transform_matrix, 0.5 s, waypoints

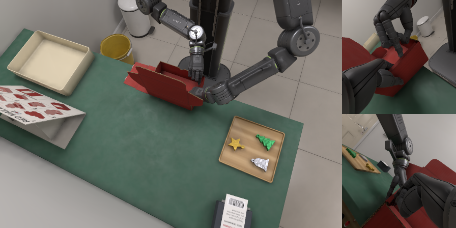R 352 109 81, 54 20 -82, 77 28 57, 0, tips 18 37 68, 14 43 105, 5 37 62, -9 34 56, -19 33 50. L 408 129 34, 0 0 -100, 14 99 0, 5, tips 13 -44 103, 18 -62 105, 4 -60 104, -10 -59 101, -23 -59 92. Base. Camera 778 244 869, -29 -22 -93, -40 91 -9
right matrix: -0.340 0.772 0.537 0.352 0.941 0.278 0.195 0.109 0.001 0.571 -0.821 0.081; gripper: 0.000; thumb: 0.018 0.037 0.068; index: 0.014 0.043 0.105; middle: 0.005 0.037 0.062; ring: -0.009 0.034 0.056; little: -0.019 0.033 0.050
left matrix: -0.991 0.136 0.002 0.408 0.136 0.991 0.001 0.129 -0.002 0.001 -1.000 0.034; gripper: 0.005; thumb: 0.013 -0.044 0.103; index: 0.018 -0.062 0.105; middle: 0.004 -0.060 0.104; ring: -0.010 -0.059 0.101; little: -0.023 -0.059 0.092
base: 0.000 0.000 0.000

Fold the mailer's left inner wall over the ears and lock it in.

right matrix: -0.338 0.824 0.455 0.346 0.941 0.298 0.158 0.073 -0.005 0.482 -0.876 0.121; thumb: 0.018 0.037 0.067; index: 0.015 0.036 0.103; middle: 0.005 0.036 0.062; little: -0.019 0.033 0.051
left matrix: -0.991 0.136 0.002 0.408 0.136 0.991 -0.001 0.129 -0.002 -0.001 -1.000 0.059; gripper: 0.024; thumb: 0.013 -0.027 0.104; index: 0.018 -0.072 0.105; middle: 0.004 -0.072 0.105; ring: -0.010 -0.070 0.102; little: -0.023 -0.069 0.092
